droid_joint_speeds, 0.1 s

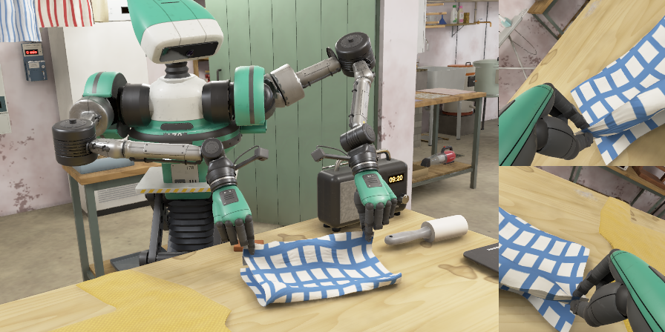R joints 87 0 -94 87 -133 68 -93, 451 214 948, -4 20 -98, 97 24 0, 0, tips 14 35 125, 17 50 125, 6 45 64, -10 43 56, -22 42 51. L joints 28 118 -51 123 66 -28 54, 387 472 949, -1 0 -100, -97 -25 1, 0, tips 15 -37 125, 17 -52 126, 6 -45 63, -10 -43 56, -22 -42 51. Torso joints 284. Camera 1465 299 1396, -96 -7 -25, -7 100 -4

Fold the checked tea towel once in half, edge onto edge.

[0.00, 0.00, 0.00, 0.00, 0.00, 0.00, 0.00, 1.00, 0.000, 0.000, 0.000, 0.000, 0.000, 0.000, 0.000, 0.000, 0.000, 0.000, 0.000, 0.000, 0.000, 0.000, 0.000, 0.00, 0.00, 0.00, 0.00, 0.00, 0.00, 0.00, 1.00, 0.000, 0.000, 0.000, 0.000, 0.000, 0.000, 0.000, 0.000, 0.000, 0.000, 0.000, 0.000, 0.000, 0.000, 0.000, 0.000]
